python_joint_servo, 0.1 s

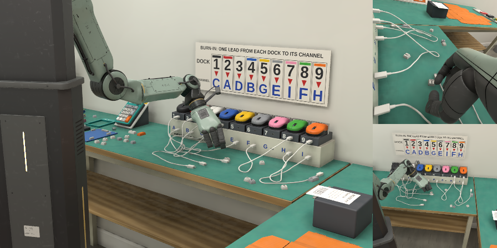R joints 39 17 73 -40 -92 126, 391 -447 39, 15 -32 -93, -93 -37 -2, 7, tips 22 38 129, 24 74 130, 8 53 90, -14 48 80. Torso joints 735. Base. Camera -1298 -672 552, 95 20 -24, 21 -98 0
arm.servo_j([0.680, 0.291, 1.268, -0.705, -1.598, 2.201])
arm.gripper.move(0.007)
arm.move_thumb(0.022, 0.038, 0.129)
arm.move_index(0.024, 0.074, 0.130)
arm.move_middle(0.008, 0.053, 0.090)
arm.move_ring(-0.014, 0.048, 0.080)
torso.move(0.735)
base.move(0.000, 0.000, 0.000)

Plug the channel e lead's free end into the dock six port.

arm.servo_j([0.687, 0.298, 1.251, -0.694, -1.682, 2.316])
arm.move_thumb(0.021, 0.038, 0.129)
arm.move_middle(0.008, 0.053, 0.089)
